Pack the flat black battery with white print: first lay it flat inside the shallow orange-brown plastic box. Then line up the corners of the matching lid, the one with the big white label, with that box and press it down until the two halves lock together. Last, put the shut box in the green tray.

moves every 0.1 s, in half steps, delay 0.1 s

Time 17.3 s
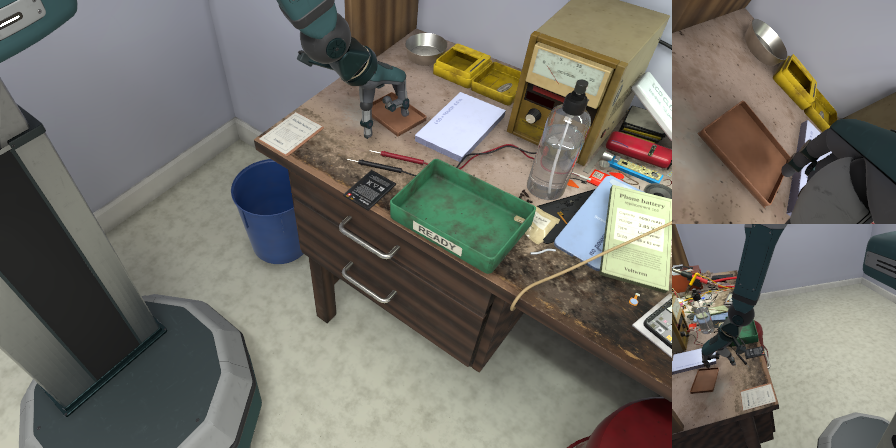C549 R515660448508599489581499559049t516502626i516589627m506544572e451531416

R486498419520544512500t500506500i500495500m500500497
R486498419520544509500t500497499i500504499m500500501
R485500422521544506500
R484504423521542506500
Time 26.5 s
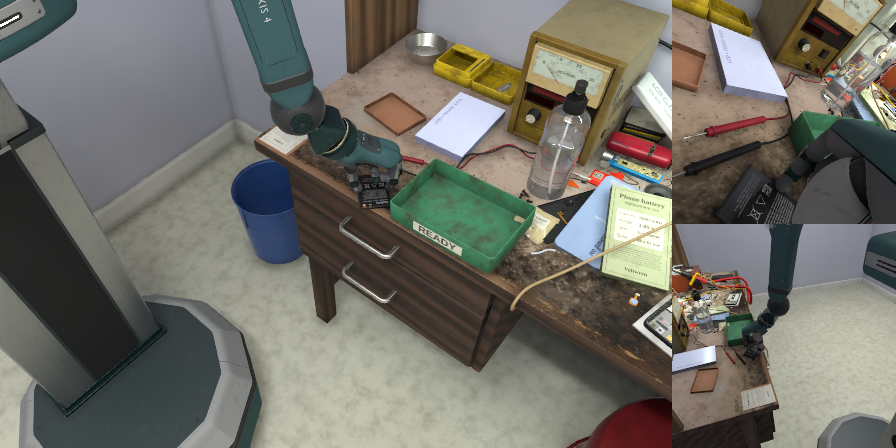C549 R508666415499599511600500508024t515518624i515571625m506544568e458529397

R499496498t500511498i501490498
R500492500i501489498m500501498
R500490500t501513498i502488497m500501498
R500480503t501514498i502486497
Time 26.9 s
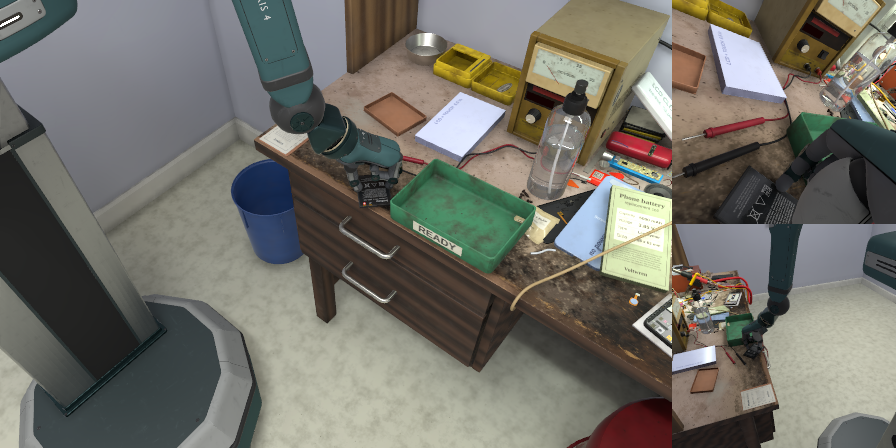C549 R508665415499599511600500508024t515518624i515571625m506544566e458528397

R499468506500498500500
R505464519498494501500t501515497i501485496m500500498
R510472538497488500500
R516484561494482499500
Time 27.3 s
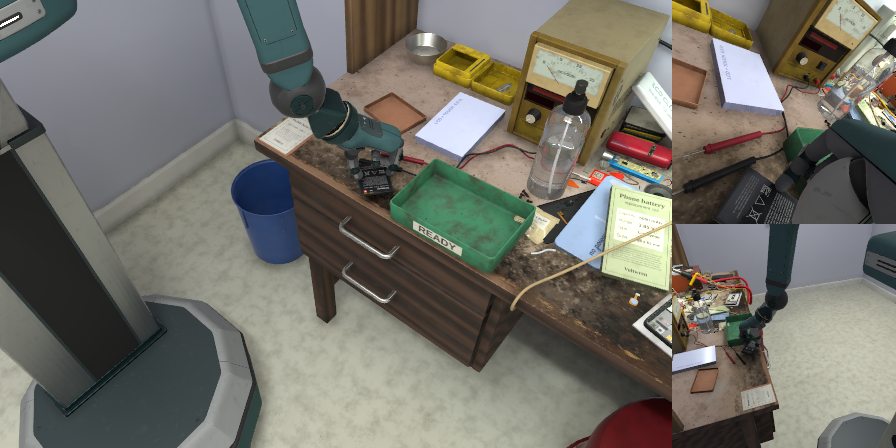C549 R509659417499599511599500511025t515518625i516571625m506545564e457523398

R520494582493476498500
R520498592493474498500
R520500595493472498500
R523498595492472496500
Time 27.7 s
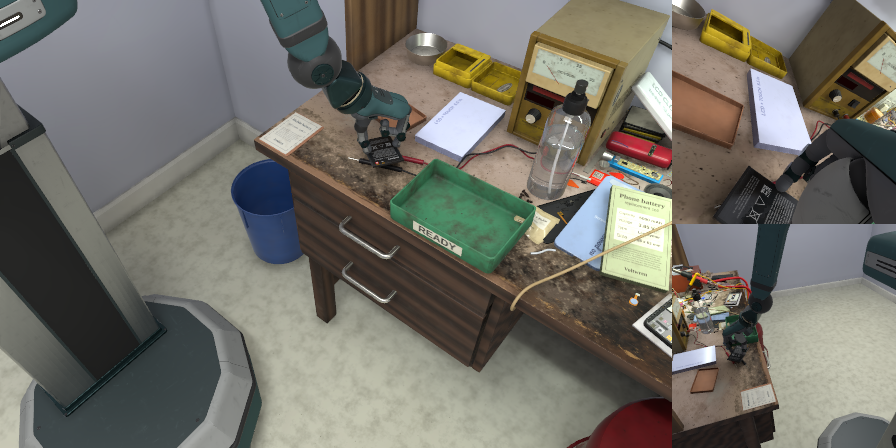C549 R513658431498600506597500525025t515518624i515571625m506545563e455524406

R521500596492474496500
R521498596493474498500
R519500593493476495500
R518498583495478494500
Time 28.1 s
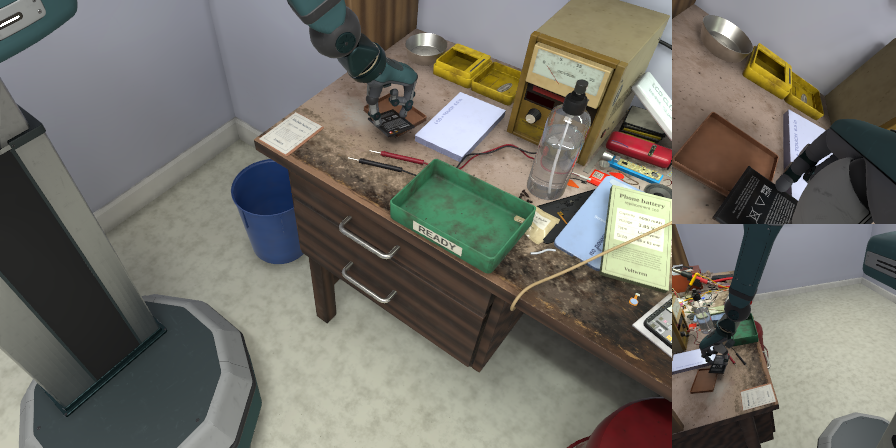C549 R518658453500600499589501546025t515518624i515571625m506545563e452530415

R513500567495484497500
R507500543499490498500
R504498520499496498500
hold
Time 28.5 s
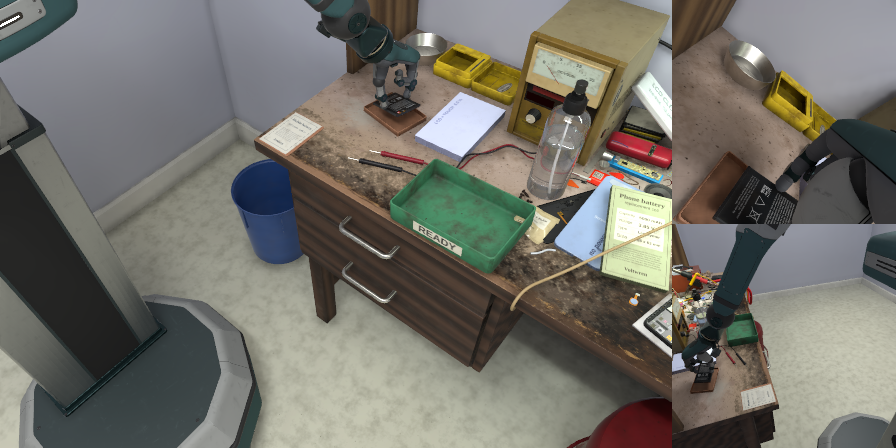C549 R521658465502600496584500555025t515518624i515571625m506545563e449537420

hold
R497500500502500499500
hold
hold
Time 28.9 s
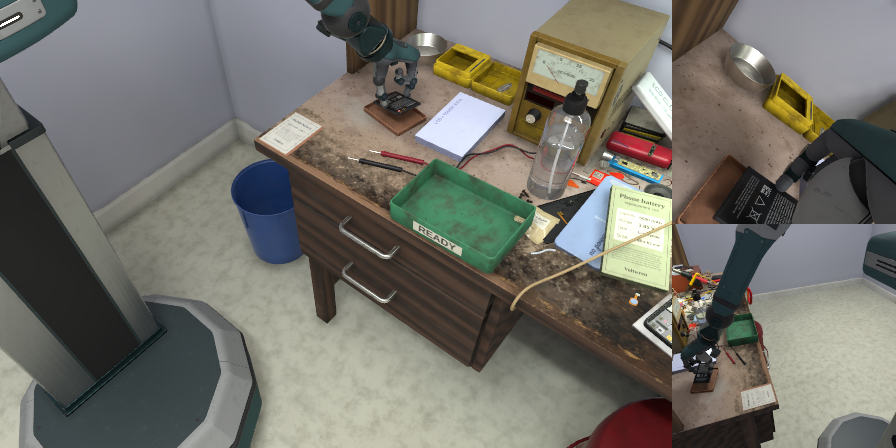C549 R521658465503600496583500555025t515518624i515571625m506545563e449537420

hold
R501508502
R501516504501502502500
R499520506
R499518506
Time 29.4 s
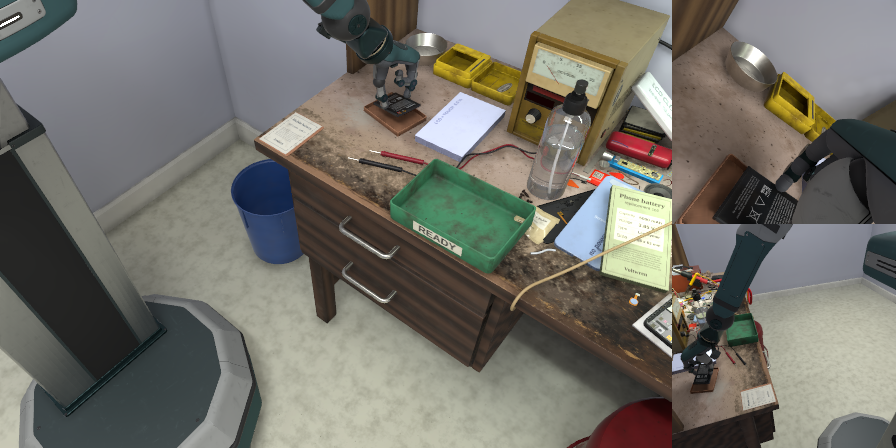C549 R521659466502600497584500555025t515518624i515571625m506545563e449539420

R501514504
R500514503
R498512501
R500512500
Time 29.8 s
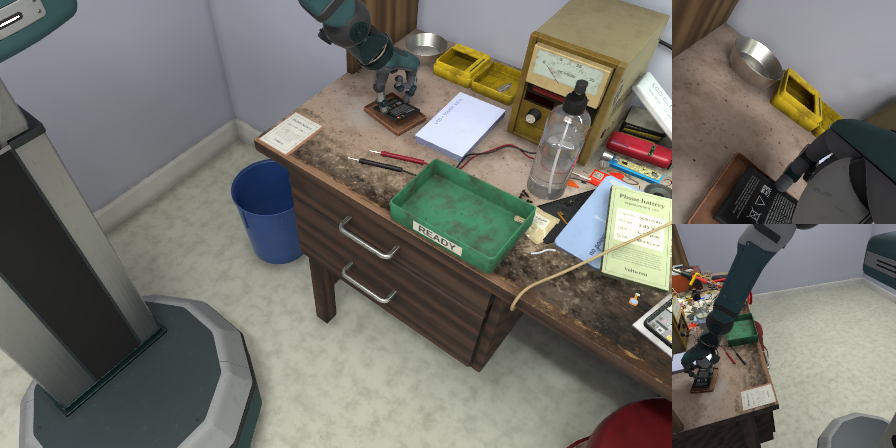C549 R521663467502600497584500555025t515518624i515571625m506545563e448543420

R500512500500502500500
R499510498i502486496
Rt501511498i501491498m500500502
R497502497500500500500t500504499i500500499m500499507
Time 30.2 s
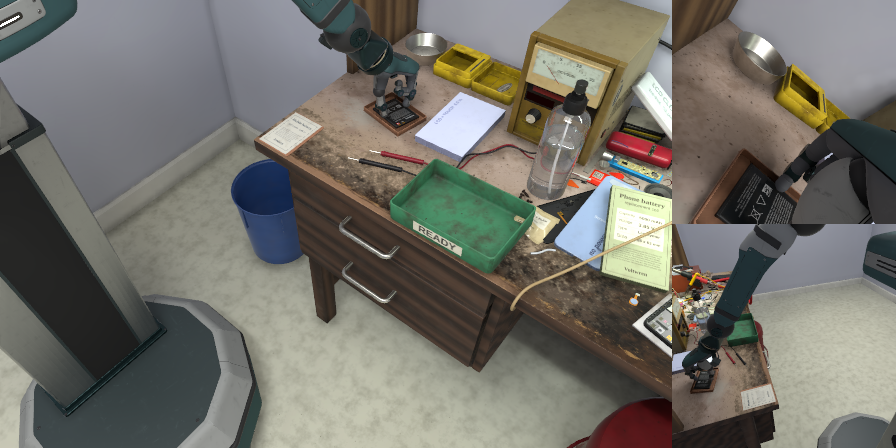C549 R521665467502600497584500554025t515518624i516571625m506545563e448546420

R497496497t500499500i499505500m500500508
R499488498t500498500i500506500m500500506
R496470498501502502500t500497500m500500505
R489456496504506502500t500494500i500506500
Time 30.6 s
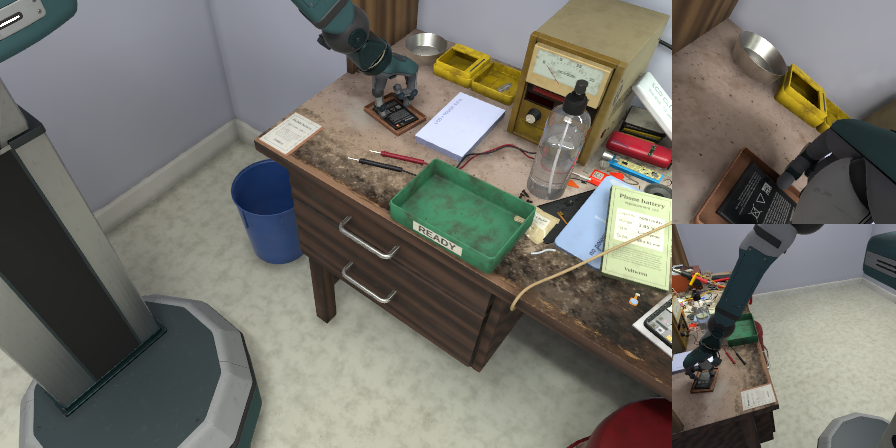C549 R520665467502600497584500554025t515519624i515574625m506544570e448545420

R470464491511516504500t500483500i500516500
R449484485519526510500t500475500i500526499
R433496477524534514500
R423498475529538513500t500488499
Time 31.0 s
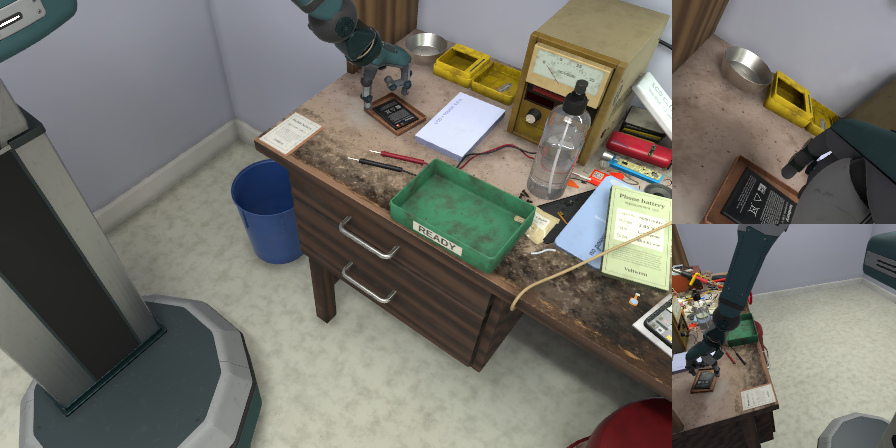C549 R514658465498600505590499544052t515501625i515593626m506544574e448533421

R415498474532540510500
R408500472536540509500
R404500470536536507500
R402504471538534505500
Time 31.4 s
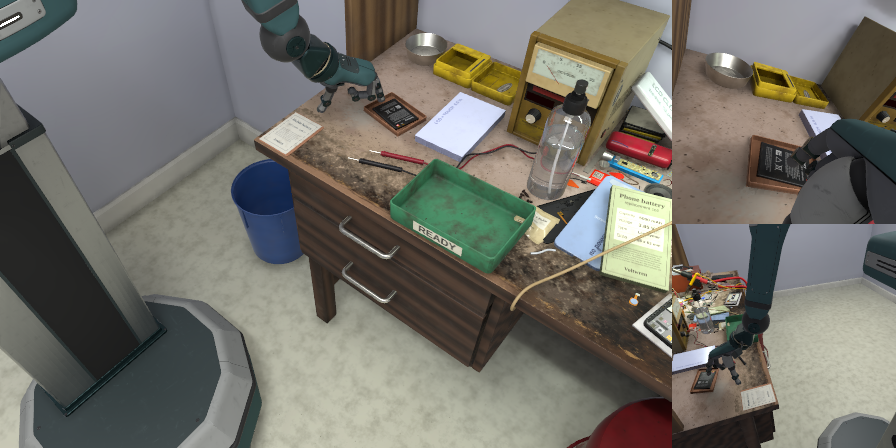C549 R497657460495595529599499517069t515489623i515604624m506544574e448525422

R403512473535528502500
R409522476531520500500
R426524482523512500500
R447522489516508500500
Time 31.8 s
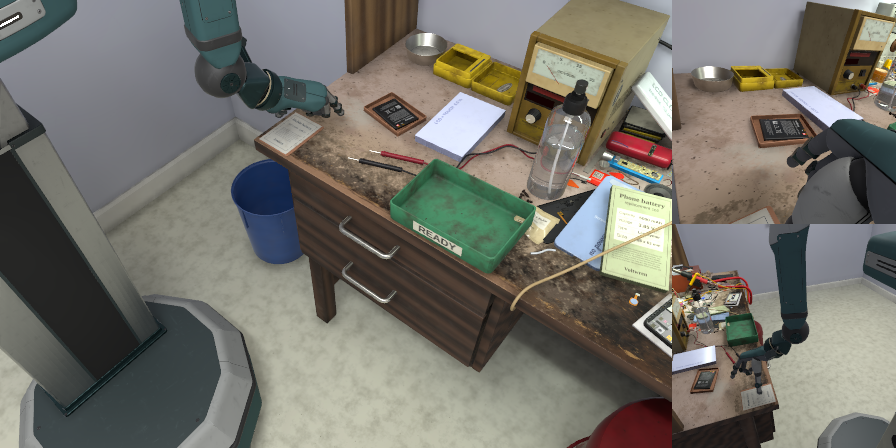C549 R477659455502585553600500497069t515490623i515604624m506544574e446528424

R472516494508504501500
R489508499
Rt500499500
hold
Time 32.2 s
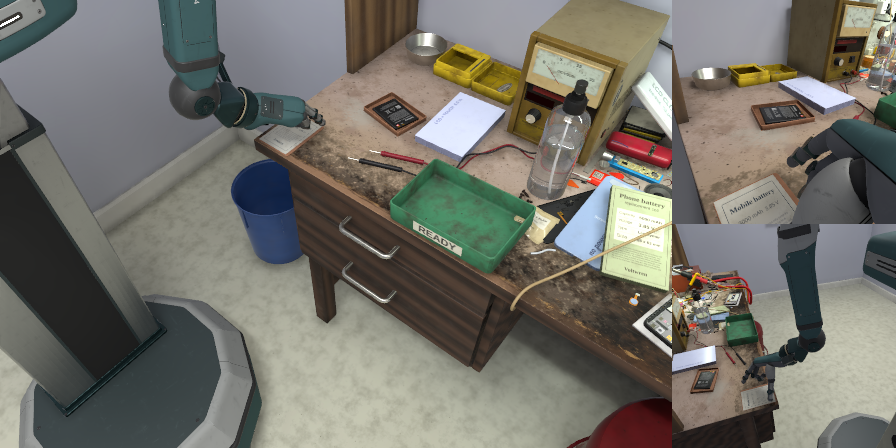C549 R470662453504581559600500493069t515490624i515604624m506544574e446533426

hold
hold
R499514498502500499500
R497526500
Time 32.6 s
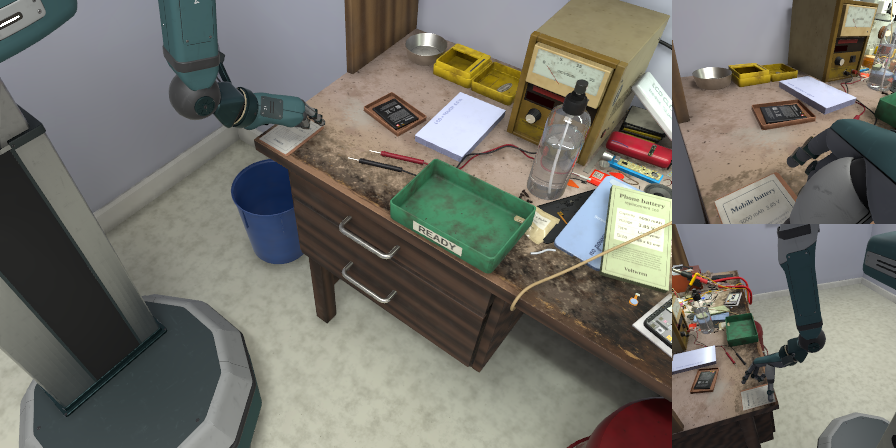C549 R470662454504581559600501493070t515489623i515604624m506544574e445533426

R498530501500500500500
R500524500497498500500
R500512500490492500500
R501502502483488501500
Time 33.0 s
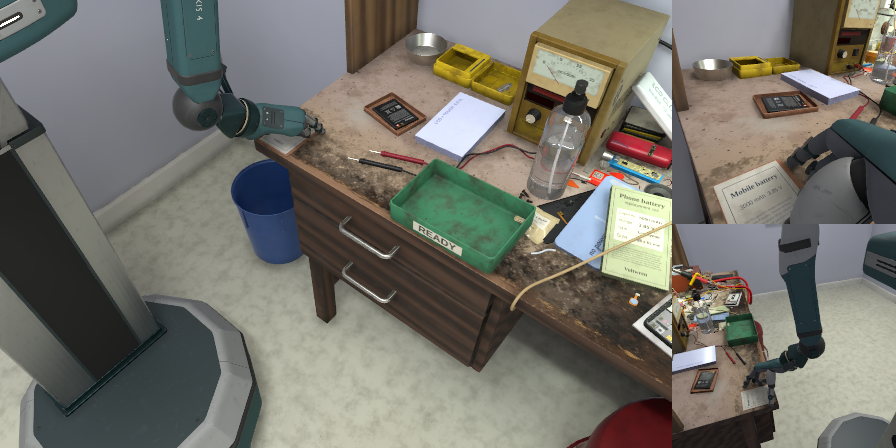C549 R470668454503581558600500494070t516489623i516604624m506544574e445539426

R501500504474480500500
R502498506470474498500
R501498507466468496500
R501498507465464495500t497501500i499499500
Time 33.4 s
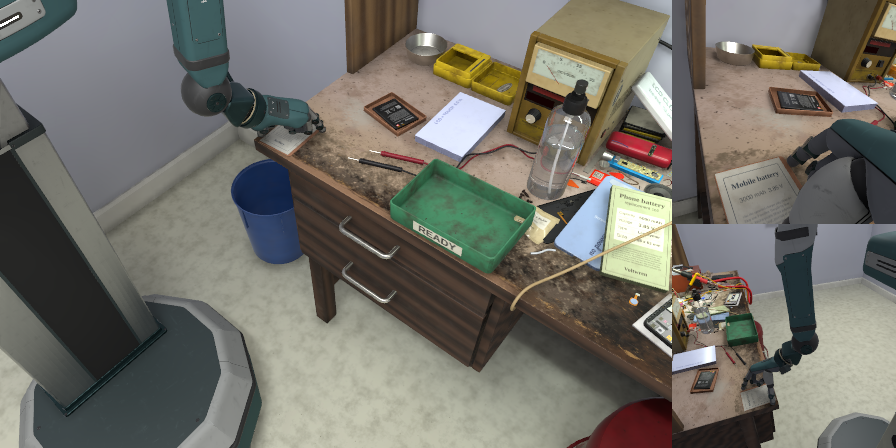C549 R470668454496591542600500510071t517488623i516605624m506544574e445534426

R501498507465460492500
R501498507467458491500t496502500
R498500507470458488500
R498500507473458486500
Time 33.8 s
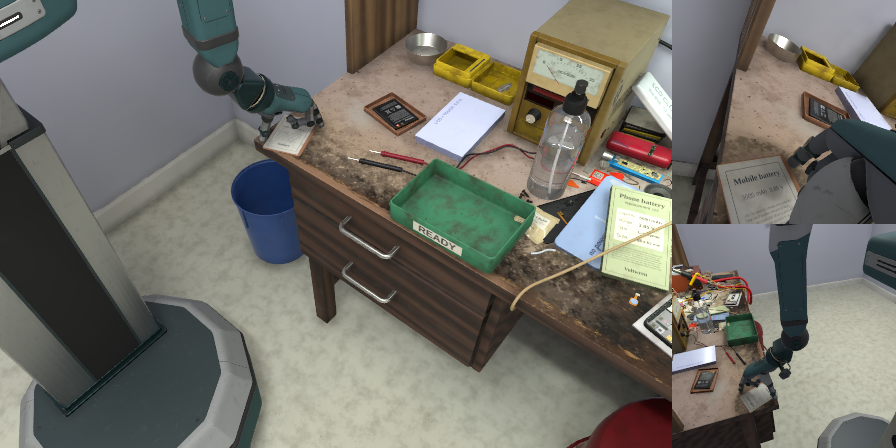C549 R470667454493598516592500538070t515489623i515604624m506544574e444529427

R497500505475458485500i501499500
R497502505476458483500i501498500
R495502504478458482500i501497501
R495502504478458479500i501496501
